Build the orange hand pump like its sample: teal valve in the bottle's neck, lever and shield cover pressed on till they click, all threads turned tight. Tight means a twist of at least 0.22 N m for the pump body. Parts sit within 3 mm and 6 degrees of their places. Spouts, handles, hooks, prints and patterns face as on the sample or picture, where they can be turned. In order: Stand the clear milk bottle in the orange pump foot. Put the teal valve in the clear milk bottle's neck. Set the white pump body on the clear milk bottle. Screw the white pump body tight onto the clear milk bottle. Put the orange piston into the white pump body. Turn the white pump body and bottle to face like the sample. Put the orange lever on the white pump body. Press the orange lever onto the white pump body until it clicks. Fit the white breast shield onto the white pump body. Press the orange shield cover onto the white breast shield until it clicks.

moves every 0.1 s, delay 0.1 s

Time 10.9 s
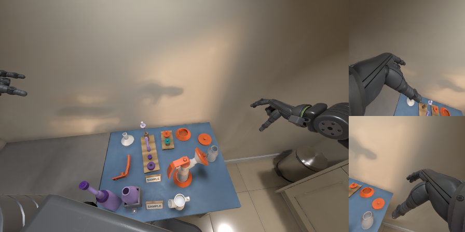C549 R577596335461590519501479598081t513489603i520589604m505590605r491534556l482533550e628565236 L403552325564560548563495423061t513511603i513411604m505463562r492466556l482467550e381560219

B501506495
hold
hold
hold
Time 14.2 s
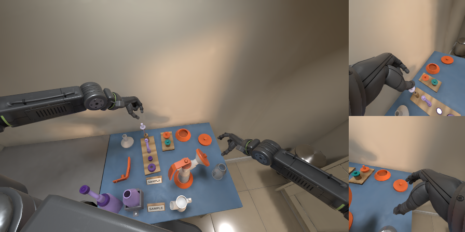C549 R556647334448585504507500600073t513496604i520582606m505582605r491534556l482533550e615590246 L462611353536593488467500406013t512479604i513443605m505463563r492466556l482467551e382554288

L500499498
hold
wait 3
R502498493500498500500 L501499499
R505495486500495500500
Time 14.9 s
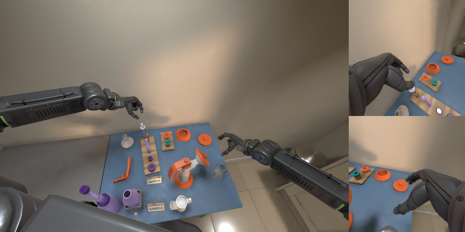C549 R556647334448585504507500600073t513496604i520582606m505582605r491534556l482533550e615590246 L462611353536593488467500405013t512479604i513443605m505463563r492466556l482467551e382554288

R509493476501491500500
R511493468501488500500
R510496462500487500500
R507500461500486501500
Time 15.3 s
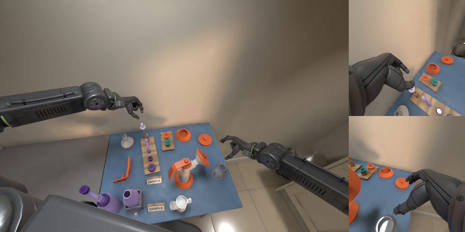C549 R558646328448585501500500600073t513496604i520582606m505582605r491534556l482533550e619585242 L462611353536593488467500405013t512479604i513443605m505463563r492466556l482467551e382554288

R503504464499488501500
R501507472500490501500
R499505482
hold
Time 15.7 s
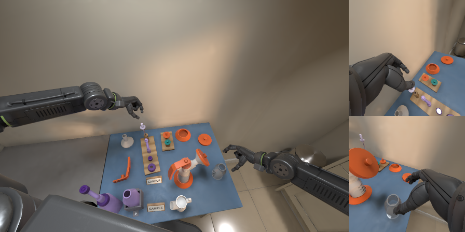C549 R560647314448585492484499599074t513496604i520582606m505582605r491534556l482533550e622579237 L462611353536593488467500405013t512479604i513443605m505463563r492466556l482467551e382554288

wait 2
R500500499
hold
R499501499
R496506498499500500500
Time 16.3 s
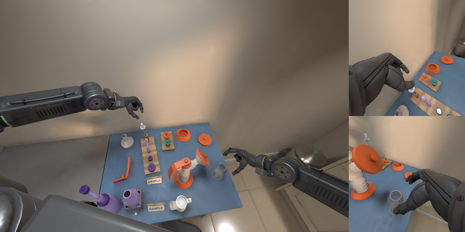C549 R560647312448585491482499598074t513496604i520582606m505582605r491534556l482533550e623579236 L462611353536593488467500405013t512479604i513443605m505463563r492466556l482467551e382554288

R491513497t500503500i500498500m500497500
R488519497t500509500i500492500m500492500
R487521497t500512500i500489500m500488500
R488518497500499500500t500512500i500489500m500488500
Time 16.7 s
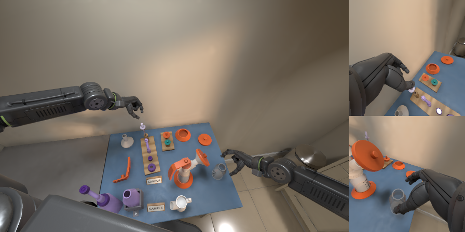C549 R558651312448585490482500598068t513499605i520579606m505580605r491534556l482533550e621581237 L462611353536593488467500405013t512479604i513443605m505463563r492466556l482467551e382554288

R491514497t500503500i500499500m500498500
R494508497t501515499i500494500m500493499r500500498l500500498
Rt500503500i500497500m500497500r501500500l501500500
Rr500500501
